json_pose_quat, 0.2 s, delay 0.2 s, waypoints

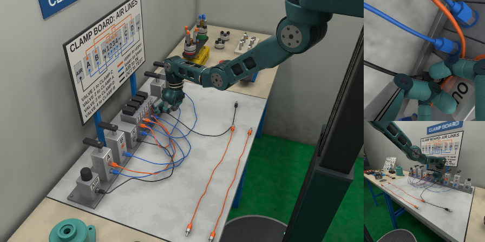R 588 -120 37, 47 20 -86, 88 -7 47, 25, tips 0 29 105, 14 8 134, -15 9 135. Base. Camera 29 923 973, 31 -71 -64, -92 -40 0
{"arm": {"position": [0.588, -0.120, 0.037], "rotation": [0.098, 0.688, 0.674, 0.249], "gripper": 0.025, "thumb": [0.000, 0.029, 0.105], "index": [0.014, 0.008, 0.134], "middle": [-0.015, 0.009, 0.135]}, "base": [0.000, 0.000, 0.000]}

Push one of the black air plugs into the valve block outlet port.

{"arm": {"position": [0.587, -0.121, 0.038], "rotation": [0.098, 0.686, 0.675, 0.251], "gripper": 0.010, "thumb": [0.000, 0.028, 0.103], "index": [0.003, 0.002, 0.126], "middle": [-0.003, 0.002, 0.127]}}
